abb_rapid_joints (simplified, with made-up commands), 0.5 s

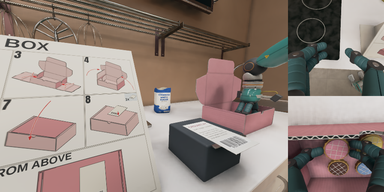R joints 87 129 -117 90 -68 61 79, 154 -700 922, -1 -1 -100, 35 94 -1, 50, tips 0 -33 133, 12 33 136, -12 34 136. L joints 132 111 -121 130 -93 45 -63, 442 328 1082, 61 -23 -76, -34 -94 1, 38, tips 0 28 145, 12 -27 146, -12 -27 147. Torso joints 482. Base. Head -46 8. Camera 173 -67 1098, 69 -71 -14, -72 -70 0
T_ROB_R: MoveAbsJ [87.4,129.5,-116.7,90.5,-68.2,61.5,79.4], v10, fine, tool0;
T_ROB_R: g_MoveTo 49.6;
T_ROB_R: Set_thumb [0.0,-33.0,132.6];
T_ROB_R: Set_index [11.5,33.5,135.8];
T_ROB_R: Set_middle [-11.5,33.9,135.7];
T_ROB_L: MoveAbsJ [131.9,111.4,-121.4,130.2,-93.5,44.7,-63.3], v10, fine, tool0;
T_ROB_L: g_MoveTo 38.3;
T_ROB_L: Set_thumb [0.0,28.2,145.2];
T_ROB_L: Set_index [11.5,-27.4,146.3];
T_ROB_L: Set_middle [-11.5,-27.0,146.9];
Set_torso [482.0];
Set_base [0.0,0.0,0.0];
Set_head [-45.9,8.0];

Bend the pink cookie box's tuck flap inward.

T_ROB_R: MoveAbsJ [87.2,129.8,-115.8,90.5,-68.3,62.3,79.5], v10, fine, tool0;
T_ROB_R: g_MoveTo 57.7;
T_ROB_R: Set_thumb [0.0,-36.9,138.7];
T_ROB_R: Set_index [11.5,37.5,141.2];
T_ROB_R: Set_middle [-11.5,37.9,141.1];
T_ROB_L: g_MoveTo 38.0;
T_ROB_L: Set_thumb [0.0,27.5,145.2];
T_ROB_L: Set_index [11.5,-27.6,146.2];
T_ROB_L: Set_middle [-11.5,-27.6,146.7];
Set_base [0.1,0.0,0.0];
